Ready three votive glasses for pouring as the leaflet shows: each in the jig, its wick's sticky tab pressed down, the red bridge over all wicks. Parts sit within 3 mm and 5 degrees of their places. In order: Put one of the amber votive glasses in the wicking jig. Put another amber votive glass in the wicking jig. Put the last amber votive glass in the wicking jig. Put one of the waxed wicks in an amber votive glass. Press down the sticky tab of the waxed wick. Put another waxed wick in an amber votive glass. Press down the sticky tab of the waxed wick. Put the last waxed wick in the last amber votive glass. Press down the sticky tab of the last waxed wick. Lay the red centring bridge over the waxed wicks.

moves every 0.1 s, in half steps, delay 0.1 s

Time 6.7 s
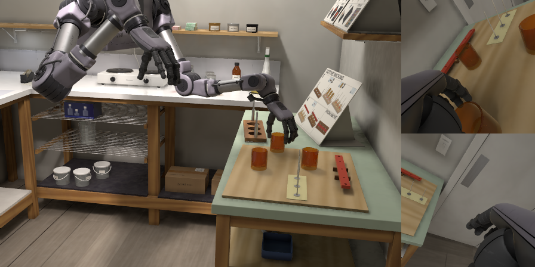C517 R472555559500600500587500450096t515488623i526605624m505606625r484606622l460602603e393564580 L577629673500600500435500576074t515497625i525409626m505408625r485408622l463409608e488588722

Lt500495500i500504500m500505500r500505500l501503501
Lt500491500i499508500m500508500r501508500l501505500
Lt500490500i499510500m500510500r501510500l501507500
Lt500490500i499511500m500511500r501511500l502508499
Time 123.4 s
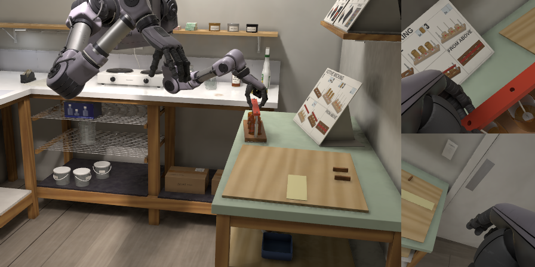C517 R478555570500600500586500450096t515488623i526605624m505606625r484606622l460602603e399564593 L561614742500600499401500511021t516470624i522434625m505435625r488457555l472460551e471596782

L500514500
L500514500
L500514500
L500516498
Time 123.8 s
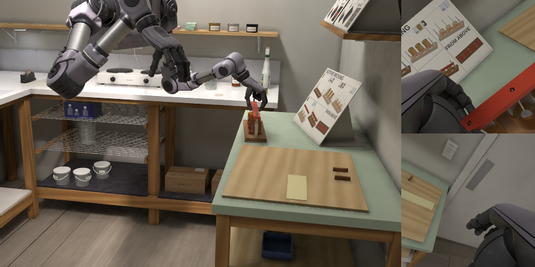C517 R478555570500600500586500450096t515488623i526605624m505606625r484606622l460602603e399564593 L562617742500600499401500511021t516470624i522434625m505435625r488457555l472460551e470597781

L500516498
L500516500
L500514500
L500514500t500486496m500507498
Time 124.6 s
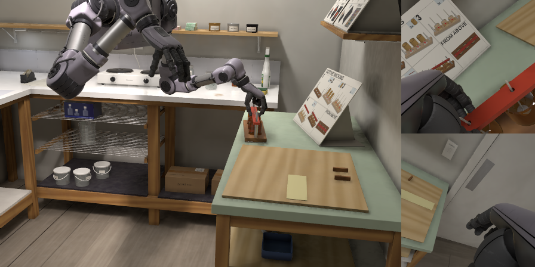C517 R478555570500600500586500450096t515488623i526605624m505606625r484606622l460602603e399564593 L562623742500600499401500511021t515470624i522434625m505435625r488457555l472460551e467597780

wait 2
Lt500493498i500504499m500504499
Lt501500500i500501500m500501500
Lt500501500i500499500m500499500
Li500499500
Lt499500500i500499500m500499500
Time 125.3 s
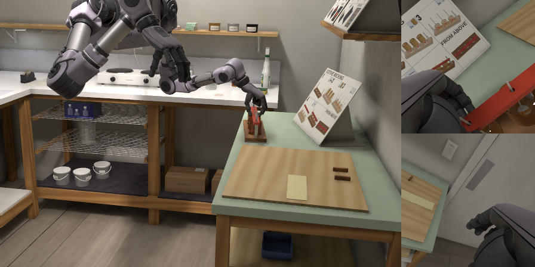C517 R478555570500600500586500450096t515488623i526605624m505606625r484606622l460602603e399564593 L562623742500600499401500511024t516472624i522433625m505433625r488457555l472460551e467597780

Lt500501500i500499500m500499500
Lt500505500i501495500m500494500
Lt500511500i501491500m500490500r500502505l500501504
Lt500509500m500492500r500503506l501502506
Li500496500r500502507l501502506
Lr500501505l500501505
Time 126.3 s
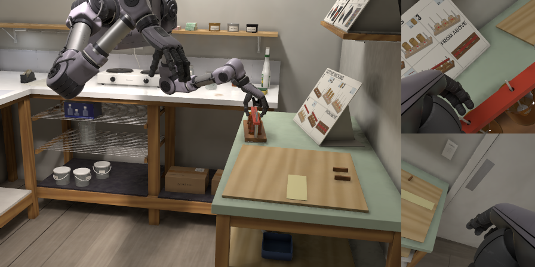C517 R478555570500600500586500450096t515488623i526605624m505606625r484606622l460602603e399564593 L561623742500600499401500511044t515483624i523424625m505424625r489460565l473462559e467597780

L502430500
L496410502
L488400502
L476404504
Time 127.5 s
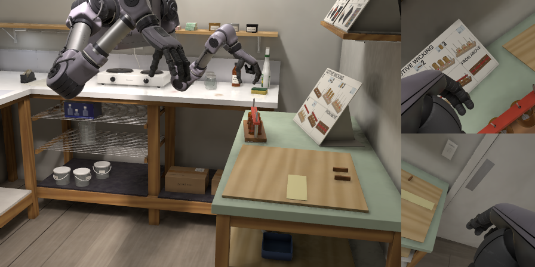C517 R478555570500600500586500450096t515488623i526605624m505606625r484606622l460602603e399564592 L552587744500600499401500511044t515483624i523424625m505424625r489460566l473462559e480594784

hold
hold
hold
hold
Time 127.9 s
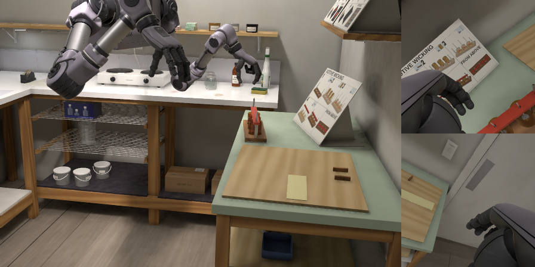C517 R478555570500600500586500450096t515488623i526605624m505606625r484606622l460602603e399564593 L552587744500600499401500511044t515483624i523424625m505424625r489460566l473462559e480594784

hold
hold
hold
hold
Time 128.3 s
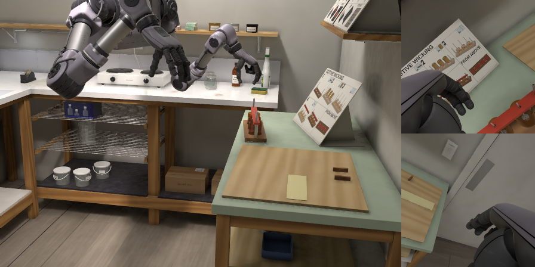C517 R478555570500600500586500450096t515488623i526605624m505606625r484606622l460602603e399564593 L552587744500600499401500511044t515483624i523424625m505424625r489460566l473462559e480594784

done
